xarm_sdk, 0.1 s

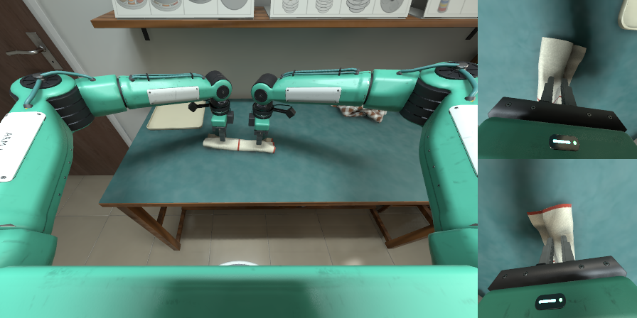R 616 -80 822, 0 0 -100, -100 9 0, 16. L 636 62 822, 0 -1 -100, 100 -9 0, 16. Base. Head 0 50. Camera 132 0 1286, 64 0 -77, 0 -100 0
right.set_servo_cartesian([616.4, -80.5, 821.6, -179.9, 0.0, -95.1])
right.set_gripper_position(121)
left.set_servo_cartesian([635.9, 62.3, 821.8, 179.8, 0.5, 85.0])
left.set_gripper_position(121)
base.move(0.0, 0.0, 0.0)
head.move(-0.1, 50.1)

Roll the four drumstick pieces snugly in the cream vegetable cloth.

right.set_servo_cartesian([616.8, -80.5, 821.1, -179.9, 0.0, -95.2])
right.set_gripper_position(120)
left.set_servo_cartesian([636.2, 62.3, 819.8, 179.6, 0.5, 85.0])
left.set_gripper_position(120)
base.move(-0.1, 0.0, 0.0)
head.move(-0.1, 49.9)
